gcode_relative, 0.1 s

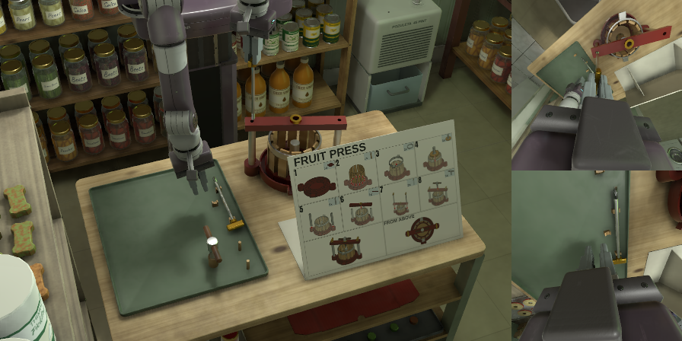R 484 -174 971, 0 14 -99, 0 99 14, 15. L 388 0 1256, -1 0 -100, 69 72 0, 9. Base. Camera 1646 -447 2173, -68 25 -69, 34 94 1

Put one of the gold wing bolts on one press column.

T2 G91 G1 X-0.4 Y-0.6 Z-1.7 A0.0 B0.0 C0.0 S0.0
